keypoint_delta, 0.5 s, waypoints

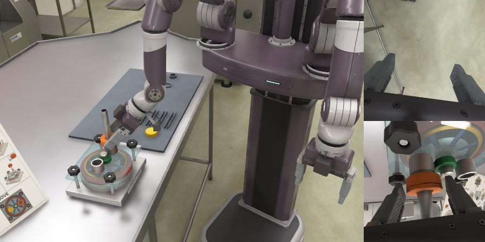R -254 687 923, -70 71 -10, 16 1 -99, 68. L 314 637 630, 0 100 0, 80 0 -60, 94. Base. Camera 1630, -2 56 83, 100 3 0

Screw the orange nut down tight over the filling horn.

R466500556509499351623498422 L500500500499500500499500500
